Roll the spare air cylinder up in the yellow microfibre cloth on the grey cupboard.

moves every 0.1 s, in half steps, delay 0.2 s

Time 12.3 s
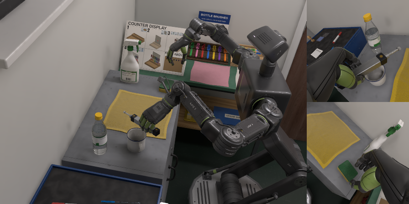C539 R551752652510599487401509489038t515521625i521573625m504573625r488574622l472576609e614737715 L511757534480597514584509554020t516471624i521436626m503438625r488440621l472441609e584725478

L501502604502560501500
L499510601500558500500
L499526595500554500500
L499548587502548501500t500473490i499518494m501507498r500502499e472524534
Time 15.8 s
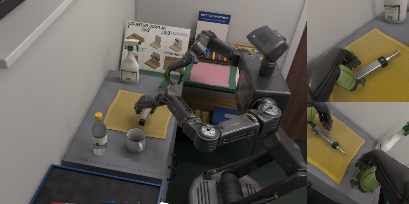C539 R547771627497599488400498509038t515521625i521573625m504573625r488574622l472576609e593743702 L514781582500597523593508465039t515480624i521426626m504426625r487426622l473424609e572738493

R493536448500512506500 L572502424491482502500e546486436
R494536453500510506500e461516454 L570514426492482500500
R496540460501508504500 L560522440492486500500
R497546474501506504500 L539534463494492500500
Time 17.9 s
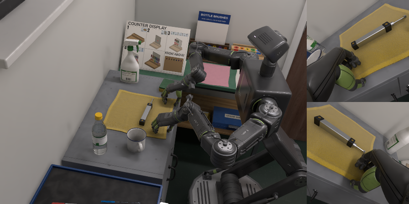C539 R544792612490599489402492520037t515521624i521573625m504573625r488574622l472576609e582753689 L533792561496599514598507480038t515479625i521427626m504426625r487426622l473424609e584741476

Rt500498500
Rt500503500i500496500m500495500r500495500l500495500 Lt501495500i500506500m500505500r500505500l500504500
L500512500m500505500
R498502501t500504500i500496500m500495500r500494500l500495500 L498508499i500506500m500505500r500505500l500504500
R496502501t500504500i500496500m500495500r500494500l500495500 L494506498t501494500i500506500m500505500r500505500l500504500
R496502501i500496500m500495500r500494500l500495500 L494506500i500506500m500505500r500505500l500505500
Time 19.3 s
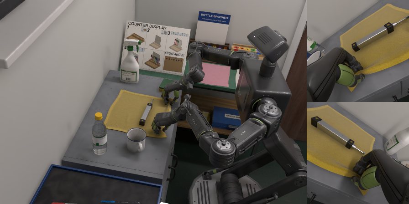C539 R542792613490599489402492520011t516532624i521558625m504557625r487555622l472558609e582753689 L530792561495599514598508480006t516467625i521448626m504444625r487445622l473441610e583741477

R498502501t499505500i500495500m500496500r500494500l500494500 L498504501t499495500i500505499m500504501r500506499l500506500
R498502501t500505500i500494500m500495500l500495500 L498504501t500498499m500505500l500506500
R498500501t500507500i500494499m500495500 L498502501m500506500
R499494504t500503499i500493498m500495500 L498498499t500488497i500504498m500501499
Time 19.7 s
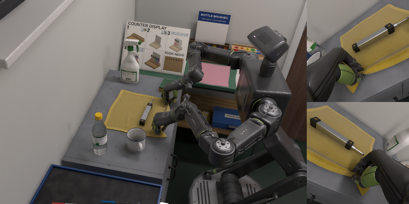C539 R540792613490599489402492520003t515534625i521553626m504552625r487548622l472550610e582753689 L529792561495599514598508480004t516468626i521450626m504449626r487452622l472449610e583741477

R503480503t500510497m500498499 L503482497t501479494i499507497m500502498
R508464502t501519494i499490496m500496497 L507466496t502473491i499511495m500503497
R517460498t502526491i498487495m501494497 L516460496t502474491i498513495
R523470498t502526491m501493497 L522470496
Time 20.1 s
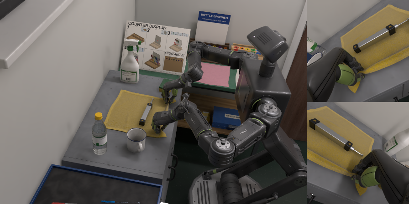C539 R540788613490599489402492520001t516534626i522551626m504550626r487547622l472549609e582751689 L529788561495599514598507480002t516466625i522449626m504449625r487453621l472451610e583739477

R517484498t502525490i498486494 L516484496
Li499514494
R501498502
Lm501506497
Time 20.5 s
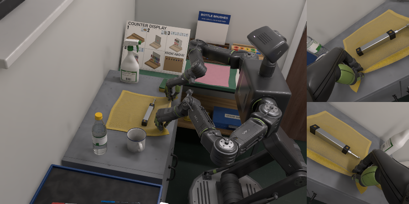C539 R543784613490599489402492520000t515536625i520552626m504551626r487547622l472549609e581749689 L532785560495599514598508480001t515465625i520449626m503449625r487453621l472451610e585738476

hold
hold
R493490504 L492490500
R479482509 L477484502
R459474514 L453474506
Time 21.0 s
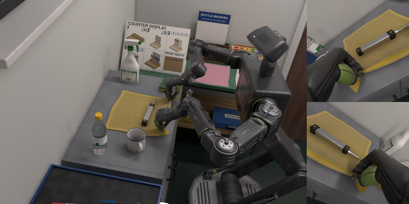C539 R543784613490599489402493520000t515536625i520552626m504551626r487547622l472549609e581749689 L532785560496599514598507480001t515464625i519448626m504449625r487453621l472451610e584738476

R441468519 L435468509e476480529
R430474522500500500500 L424474513e469484537
R428488522 L420486513e469490539
R430504520 L424502513e468502543
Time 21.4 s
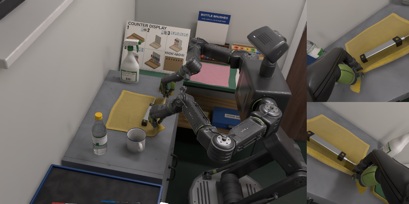C539 R533778615490599489402493520000t515536625i520552626m504551626r487547622l472549609e581746689 L521779562496599514598507480001t515464625i519448626m504449625r487453621l472451610e579735482

R437520518 L431518508
R448530517 L445528506
R461532514 L458532503
R477526510 L473526501
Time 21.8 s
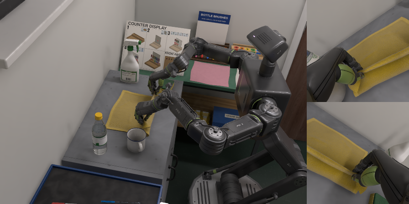C539 R518781619491599489402493520000t516536625i520552626m504551626r487547622l472549609e580747688 L505781565496599514598507479001t515464625i519448626m504449625r487453621l472451610e574736490

R488516507 L484518500
R496508505
R498504506
hold
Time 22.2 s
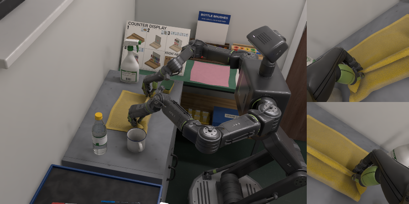C539 R514786620491599489402493520000t516536625i520552626m504551626r487547622l472549609e580749688 L500786566496599514598507479001t516464625i519448626m504449625r487453621l472451610e572739492

hold
Rt502524491m500494497 L497502495t502476491
R498500506t501515494i500494497m500500498r499506501l499506501 Lt501485494i501506497m500499498r500493501l499494501
R496498505t500498498i501512501m500513500r499518502l498518501 L495500496t500502498i502488501m500487500r499485501l498484501
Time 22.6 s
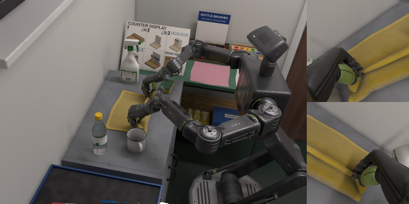C539 R513786620490599489402493520000t516536625i520552626m504551626r487547622l472549609e580749688 L499787566495599514598508479001t516464625i519448626m504449625r487453621l472451610e572739493

R494498507t499485499i500519500m500520500r500526501l500524500 L493500496t499514499i501481500m500481500r500476501l499478500
R490500506t499482500i500519499m500516499r501517499l501515499 L490500499t498518500i500481499m500482500r501485500l501481499
R487502503m500511499r501510498l501508499 L488502505500500500500t499515500m500490500r501490499
R484506504t500495500i500504499m500505500l501505499 L484504506t500505500i500496499r501495499l501495499
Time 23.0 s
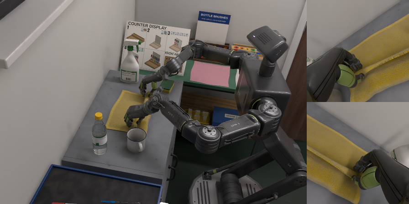C539 R512786621490599489402493520023t515529624i521566626m504566626r487569624l471569610e580749687 L498787566495599514598507480023t515471624i521433626m504433625r487433622l471432610e572739493

R480506505 L482504505r500496500
R478498504 L480498505
R478486504 L476490504
R472468505 L472470505
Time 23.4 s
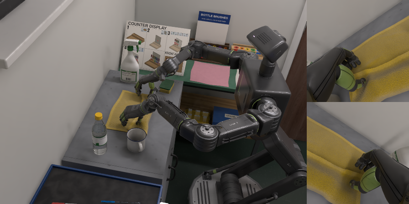C539 R507787622491599489402493520039t515520624i521573625m504573625r487574622l473576609e579749686 L493788567496599514598507480039t515480624i521426625m504427625r488426622l472424609e570740497

R461456506500500500500 L464456511500500500500
R442466509 L444466516
R422486512501500498500 L426486521501500498500
R418508511 L424510521e471506600
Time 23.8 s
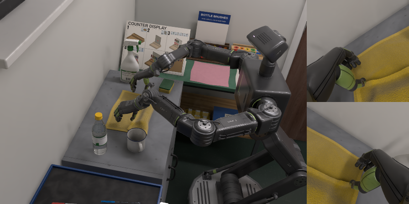C539 R498781623491599489402493520039t515520624i521573625m504574625r487574622l473576609e576746682 L484781569496599514598507480039t515480624i521426625m504427625r487426622l472424609e566738505

R427520509498500499500 L431524519499500498500
R450532507 L453534512
R474540505 L479544509
R491540502 L494540500
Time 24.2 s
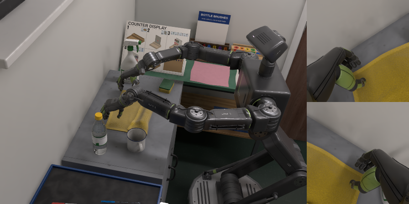C539 R482785625493599488402495520039t515520624i521573625m504574625r487574622l473576609e571746673 L469786574498599513598504479039t515480624i521426625m504427625r487426622l472424609e562740526

R501532498 L501530498
R502522499 L504520499
R502512501 L504518499
R500512500 L502518499
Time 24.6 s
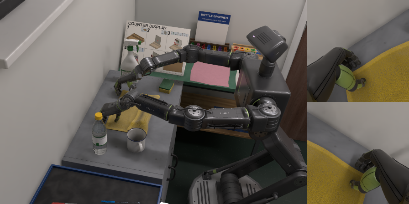C539 R481792626492599488402494520038t515520624i521573625m504574625r487574622l473576609e571749672 L468791574497599513598506480038t515480624i521426625m504427625r487426622l472424609e562744529

hold
Lt500501501
hold
Rt499501501i500498501m500497500r500497500l500497500 Lt500500501i500501500m500502500r500503500l500503500
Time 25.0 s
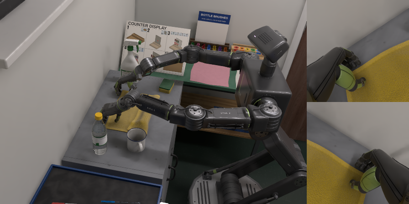C539 R481792626492599488402494520038t515520624i521573625m504574625r487574622l473576609e571749671 L468791574497599513598505480038t515479624i521426625m504427625r487426622l472424609e562744530

R502508499t500504500i500496500m500495500r500495500l500495500 L502516501t500497500i500504500m500505500r500505500l500505500
R502506499i500495500m500495500r500495500l500495500 L502512499t500496500r500505500l500505500
R502504501t500505500i500494500m500495500r500495500l500495500 L504508499i500504500m500505500r500506500l500505500
R504502501i500495500m500495500r500495500l500495500 L505506497i500504500m500505500r500506500l500505500
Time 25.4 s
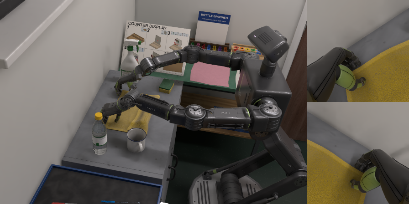C539 R481792625492599488402495520032t515522624i521570625m504569625r487570622l473571609e571749671 L468791574498599513598505480033t515478624i521430625m504431625r487431622l472429609e562744530

R508502500t500504500i500495500m500495500r500495500l500495500 L507504498t500496500i500504500m500505500r500506500l500505500
R508502500t500504500i500494500m500495500r500495500l500495500 L507504498t500501500i500504500m500505500r500506500l500505500
R508502500t500504500i500495500m500495500r500494500l500495500 L509504498i500504500m500505500r500506500l500505500
R509502498t500504500i500494500m500494500r500494500l500495500 L509504498i500504500m500505500r500506500l500505500
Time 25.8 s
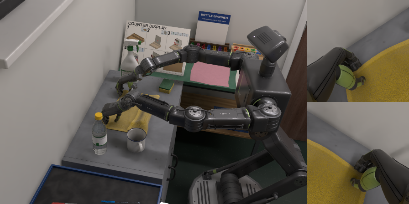C539 R481792625492599488402494520022t515526624i521563626m504563626r487564622l472565609e572749672 L469791574498599513598505480025t515475624i521434625m504437625r487438622l472435609e562744527

R509502498t499505500i500494500m500494500r500494500l500495500 L509504496i500504500m500505500r500506500l500505500
R509502498t499505500i500494500m500494500r500494500l500495500 L511504497i500504500m500505500r500506500l500505500
R508502500t500505500i500494500m500494500r500494500l500495500 L509504496i500504500m500505500r500506500l500505500
R508502500t500505500i500494499m500494499r500494500l500495500 L509504496i500504500m500505500r500506499l500505500
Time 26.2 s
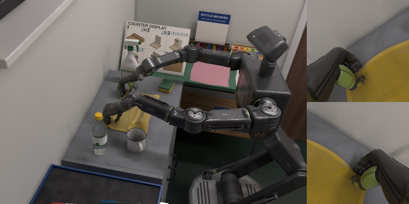C539 R483792625492599488402494520009t515531624i521556626m504556626r487556622l472558609e572749673 L470791574497599513598505480018t515474624i521440625m504443625r487446622l472442609e562744524

R508502500t500505500i500493499m500494500r500494500l500495500 L509504496i500504500m500505500r500505499l500505500
R508502500t499506500i500494499m500494500r500495500l500495500 L511504497i500504500m500506500l501506500
R509502498t499507499m500495499l501495500 L511502497i500505500m500506500
R511500499t500506498 L511500497i500505500
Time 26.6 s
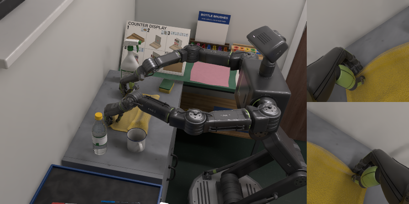C539 R484792625492599488402494520002t516534625i522551626m504550627r487548622l472552609e572750674 L471792573497599513598506480012t515474624i521445625m504450626r487452621l472448609e562744522

R513486499t501515495i499492497m501494497 L512486495i500505500
R516468500t501523492i498489495m501492496 L516466494i500505499
R517460498t502526491i498488495m501492496 L516458494t500494500i500502499e503474480
R515464498 L514462493t501485498i499504498m501503498
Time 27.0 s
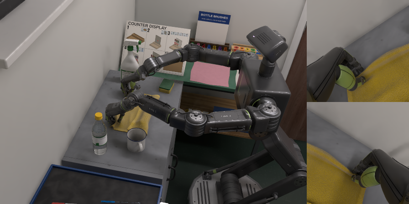C539 R486789625492599489402494520000t515534625i521549625m504549626r487547622l473549609e573748676 L473789573498599513598505480010t515477624i521451625m504454626r487453621l473451609e563742519

R511476499i499488495 L509476496t501479495i499507497m501505497
Lt502480494i499509496
Lt502481494
L502498499t502481494i499509496
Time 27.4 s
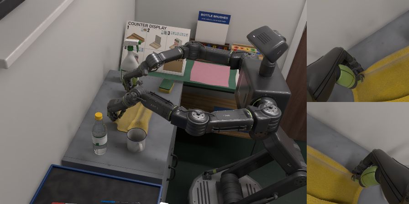C539 R488784625492599489402494520000t516535625i521549625m505549627r487547622l473549609e573746677 L475784572497599513598505480002t515469624i520452624m504454625r487453621l473451609e563738516

Lt502481494i499510496
hold
Lt502480494
R504486501 L507486498i500510496
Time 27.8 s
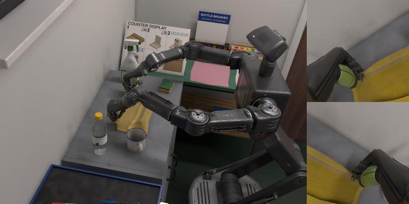C539 R488784625492599489402494520000t516535625i521549625m505549627r487547622l473549609e573746677 L475784572498599513598505480001t515469624i519453624m504453626r487453621l473451609e563738516

R508470502 L509470496
R523446498 L523446492i500511495
R541428495 L541426486t503479493
R563422490 L565422482
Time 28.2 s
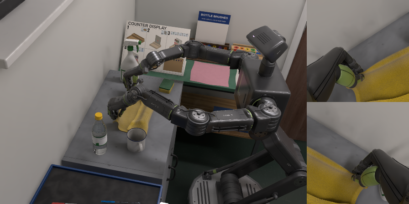C539 R489778625492599489402494520000t516535625i521549625m505549627r487547622l473549609e574743678 L477778571498599513598505480001t514469624i518453624m504453626r487453621l473451609e564736513

R585430486e513478522 L584430479e529460431
R598450483 L597448477500500500500
R605470481 L606468475
R605494481 L606494475
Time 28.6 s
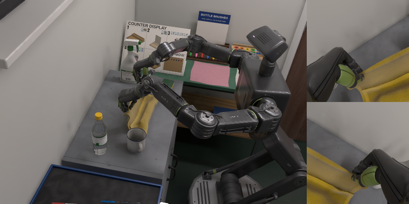C539 R506764621491599489402494520000t516535625i521549625m505549627r487547622l473549609e577738684 L494763567497599514598506480001t514469624i517453624m504453626r487453621l473451609e570727498

R602516482 L599516477e541502434
R592540483 L589538478
R580558487 L579556482
R563570490 L562570486
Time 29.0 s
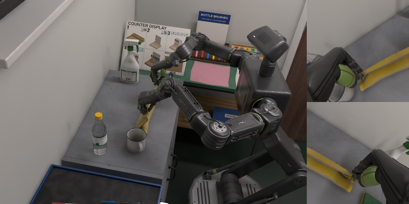C539 R527766617491599489402493520000t516535625i521549625m505549627r487547622l473549609e580739689 L515766563497599514598506480001t514469624i517453624m504453626r487453621l473451609e578728484

R543572493 L542572489
R526568497 L525568492
R510560501 L511560497
R503546503 L502544499e501516498
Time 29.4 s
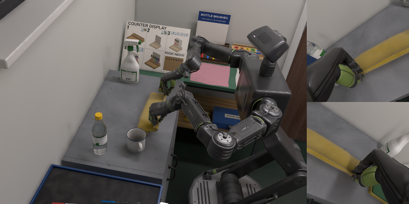C539 R537781615491599489402494520000t516535625i521549625m505549627r487547622l473549609e582746690 L525781561497599514598505480001t514469624i517453624m504453626r487453621l473451609e582735478

R501530502 L500530500e497506503
R501516502 L498514499
R499506502
L501504498
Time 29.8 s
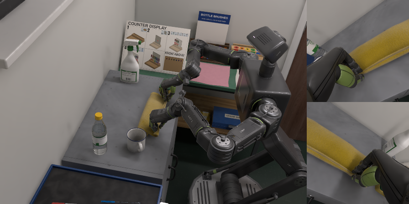C539 R538788615492599489402494520000t516535625i521549625m505549627r487547622l473549609e583750691 L525787561498599514598505480001t514469624i517453624m504453626r487453621l473451609e582737479

hold
hold
Rt501518494i499494498m499498498r499506501l498505502 L502500499t502483495i502508497m500502498r500497501l499497500
R504500501t500496499i500515503m498517501r498522502l496519503 L503500497t502494498i503495501m500491500r499488501l498492501
R506500502t499476500i500530502m499534500r497535500l498531502 L505500497499500502500t501505500i503484501m500483500r499483501l499480501
